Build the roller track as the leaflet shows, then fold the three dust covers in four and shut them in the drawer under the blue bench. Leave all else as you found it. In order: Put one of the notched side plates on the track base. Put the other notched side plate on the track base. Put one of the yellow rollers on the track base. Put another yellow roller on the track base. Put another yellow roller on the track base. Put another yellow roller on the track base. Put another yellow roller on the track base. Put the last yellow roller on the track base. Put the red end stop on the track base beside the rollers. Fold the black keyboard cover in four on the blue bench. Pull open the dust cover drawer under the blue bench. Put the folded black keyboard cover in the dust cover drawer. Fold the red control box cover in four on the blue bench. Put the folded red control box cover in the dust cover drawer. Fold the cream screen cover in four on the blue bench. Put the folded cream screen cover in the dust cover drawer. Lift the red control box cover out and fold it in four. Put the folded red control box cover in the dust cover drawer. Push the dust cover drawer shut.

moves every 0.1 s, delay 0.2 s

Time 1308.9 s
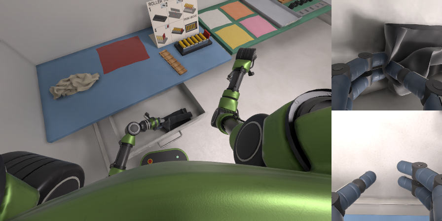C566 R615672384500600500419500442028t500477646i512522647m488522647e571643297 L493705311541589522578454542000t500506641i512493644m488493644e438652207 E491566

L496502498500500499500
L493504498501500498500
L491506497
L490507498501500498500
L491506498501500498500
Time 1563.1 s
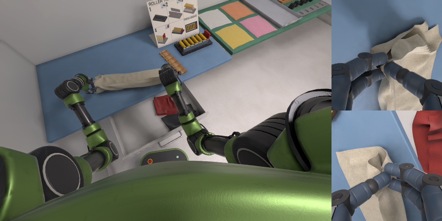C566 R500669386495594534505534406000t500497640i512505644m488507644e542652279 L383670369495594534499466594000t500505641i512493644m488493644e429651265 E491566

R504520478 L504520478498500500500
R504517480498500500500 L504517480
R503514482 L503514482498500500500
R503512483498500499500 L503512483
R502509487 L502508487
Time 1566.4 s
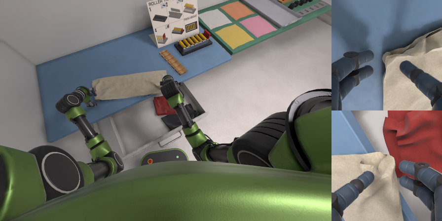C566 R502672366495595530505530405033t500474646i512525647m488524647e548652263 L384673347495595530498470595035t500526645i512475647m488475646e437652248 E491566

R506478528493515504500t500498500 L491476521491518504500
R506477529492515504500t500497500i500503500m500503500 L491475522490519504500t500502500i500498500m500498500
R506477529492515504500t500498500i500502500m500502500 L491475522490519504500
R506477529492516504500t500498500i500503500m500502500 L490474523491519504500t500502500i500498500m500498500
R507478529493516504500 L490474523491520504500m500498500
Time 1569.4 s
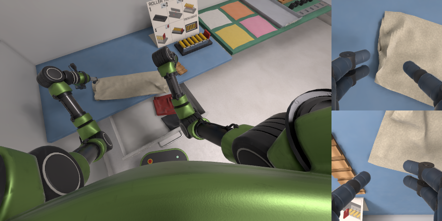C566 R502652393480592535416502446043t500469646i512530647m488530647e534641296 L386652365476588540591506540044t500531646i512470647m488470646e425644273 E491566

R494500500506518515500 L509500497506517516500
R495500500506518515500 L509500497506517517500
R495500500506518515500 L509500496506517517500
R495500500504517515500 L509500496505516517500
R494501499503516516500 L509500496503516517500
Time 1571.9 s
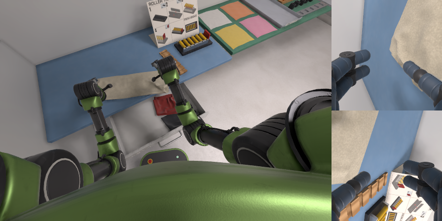C566 R487655397459552575455417533043t500469646i512530647m488530647e537648290 L399655363458548577530587461044t500531646i512470647m488470646e440654255 E491566

R500499499
hold
R500499499500500501500 L501499499500501501500
R498499500498503505500 L503499498498503505500
R496499500496507509500 L505499498496506510500
R494499501493509512500 L507499498494508514500
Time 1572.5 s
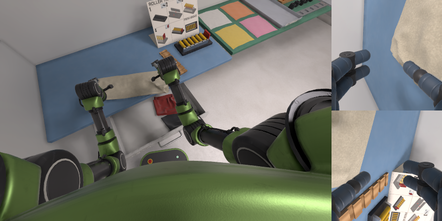C566 R486655397459551576458416534043t500469646i512530647m488530647e537648290 L399655363458548577527588460044t500531646i512470647m488470646e440654254 E491566

R494499501491511514500 L508499498492509516500
R494499501490511514500 L508499497492510516500
R494499501489511514500 L508499497491510516500
R493499500489511514500 L508500497491510516500
R493499500489511515500 L508499498491510517500
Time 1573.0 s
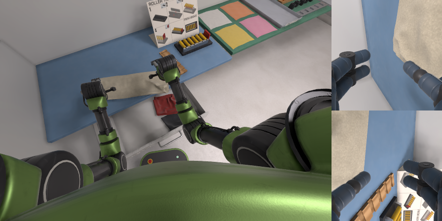C566 R484655397460552576475414545043t500469646i512530647m488530647e536647292 L401655363458547578508587451044t500531646i512470647m488470646e441654254 E491566

R493499501489511515500 L508500498492510517500
R494499501489511514500 L508499498492510517500
R494499501489511513500 L508499497491510516500
R493499500488512513500 L509499497490510515500
R493499501487512512500 L508499497489510515500
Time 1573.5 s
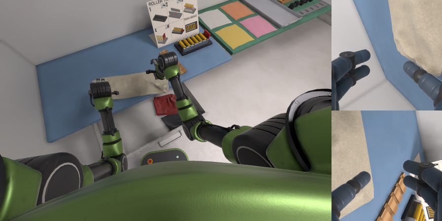C566 R481655398461555574499420559043t500469646i512530647m488530647e536645295 L404655362458547578482580442044t500531646i512470647m488470646e442654253 E491566

R493498501486512512500 L508499497489510515500
R493498501486512511500 L508499497489510515500
R493499501486513511500 L508499498489510514500
R493498501487513511500 L508499498489510514500
R493498501487513511500 L508499498489510514500
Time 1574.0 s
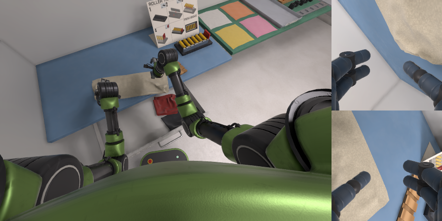C566 R479655398464561570522433571043t500469646i512530647m488530647e535643299 L407655361459549577458565436044t500531646i512470647m488470646e443654252 E491566

R493499501487513511500 L508499497489510514500
R493498501486514510500 L508499497489511514500
R493499501485515509500 L508499497487512513500
R493498501485515508500 L508499498486513512500
R493498501485516507500 L508499498485513510500
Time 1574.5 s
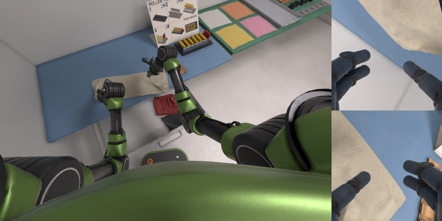C566 R476655399466569564544451575043t500469646i512530647m488530647e534641303 L410655360460553575439545435044t500531646i512470647m488470646e444654252 E491566

R493498501485516507500 L508498498484513510500
R493499501485516506500 L507498498484513510500
R493498502485516506500 L507498498484513510500
R493498501484516506500 L508498498484513510500
R493498502484516506500 L508498498484513509500
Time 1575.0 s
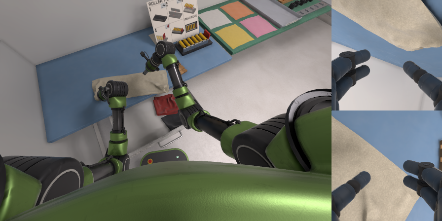C566 R473655400472578556563471572043t500469646i512530647m488530647e532638307 L413655360464562570423522440044t500531646i512470647m488470646e444654254 E491566

R493498501485516506500 L508498498484513509500
R493499501486516505500 L508499498484514507500
R493499501488516503500 L507498498485515506500
R492499501488516502500 L507498498485516505500
R492498501489516502500 L507498498484516505500
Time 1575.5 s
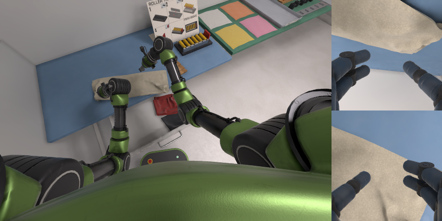C566 R470655400477587544579491560043t500469646i512530647m488530647e530635312 L416655359468572561412500453044t500531646i512470647m488470646e445654256 E491566

R492498501489515502500 L508499498484516504500
R493499501489515502500 L508499498484516504500
R493498502489515501500 L508499499484516504500
R493499502489515501500 L507498499484516504500
R493499501489515501500 L507498498485515504500
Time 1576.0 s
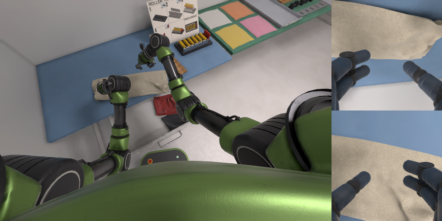C566 R467655401483592534590501543043t500469646i512530647m488530647e527631315 L419655358475583550404487474044t500531646i512470647m488470646e445653259 E491566

R495499500492511501500 L505499498489511503500
hold
R500499499 L502499499
hold
hold
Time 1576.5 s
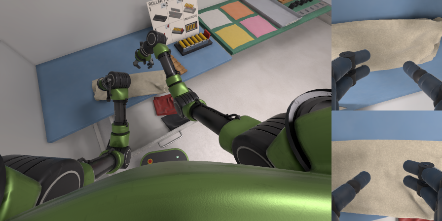C566 R465655401487596525596506526043t500469646i512530647m488530647e525628317 L421655358479590539402479494044t500531646i512470647m488470646e445652263 E491566

hold
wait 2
R502499500 L501499500 B500499501
R502499500500501500500 L501499501500501500500 B500498503
R503499500 L502499502 B500497504
R504499501 L503500502500502500500 B499497505
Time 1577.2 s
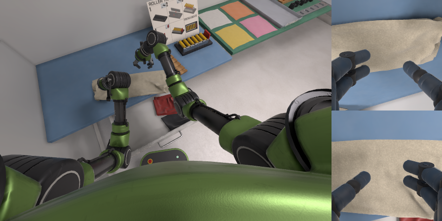C566 R465655401487596524596507525043t500469646i512530647m488530647e525628317 L421655358479590539402479495044t500531646i512470647m488470646e445652263 E491566

R505499501500501500500 L503500503 B499496506
R506499501500502500500 L503499503500502500500 B499496507
R507499501 L503499505500502500500 B500495508
R508499502500503500500 L503499506500502500500 B500494509
R508499502500503500500 L504499507500503500500 B499493511
